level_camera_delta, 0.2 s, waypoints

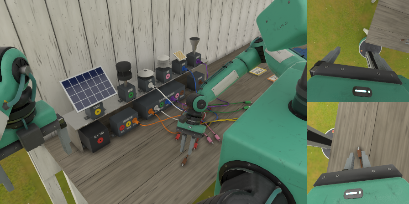R 104 746 708, -23 87 -44, -88 1 48, 24. L -244 361 317, -1 100 0, 69 0 73, 110. Base. Camera 814, -3 57 82, 100 5 0

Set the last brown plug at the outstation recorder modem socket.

R499502499500500500500 L500500501500500499500 B500500500
